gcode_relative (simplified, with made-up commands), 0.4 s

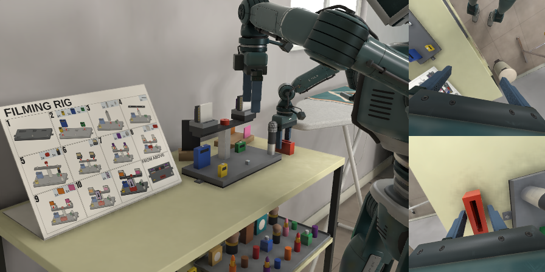R 179 -576 33, 0 0 -100, 73 69 0, 48. L 416 -12 323, 0 0 -100, 0 100 0, 110. Base. Camera 597 971 534, -7 -96 -29, -100 7 1

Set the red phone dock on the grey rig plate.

T1 G91 G1 X-0.1 Y0.0 Z0.4 A0.0 B0.0 C0.0 S26.8
